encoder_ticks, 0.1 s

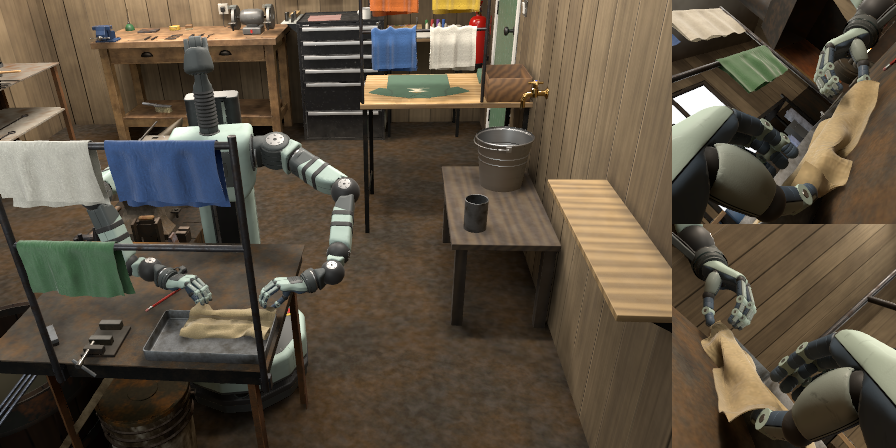R joints 98 19 17 96 -62 20 -86, 538 -5 765, 43 57 -70, 42 56 72, 26, tips 13 20 104, 18 59 105, 3 59 105, -11 59 102. L joints 69 51 81 70 -11 -51 -106, 573 175 764, 23 -67 -70, -23 66 -71, 25, tips 13 -20 105, 18 -58 105, 3 -59 105, -11 -59 102. Torso joints 593. Base. Camera 1912 309 1724, -88 4 -47, 7 100 -4
3165,2259,2246,3144,1343,2274,1073,26,13,20,104,18,59,105,3,59,105,-11,59,102,2834,2631,2974,2841,1922,1468,843,25,13,-20,105,18,-58,105,3,-59,105,-11,-59,102,593,0,0,2048

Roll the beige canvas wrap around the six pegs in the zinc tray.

3164,2257,2248,3153,1343,2291,1061,16,14,30,102,18,55,105,3,57,105,-11,54,102,2868,2642,2941,2874,1942,1506,820,26,13,-19,104,18,-58,105,3,-59,105,-11,-59,102,593,0,0,2048
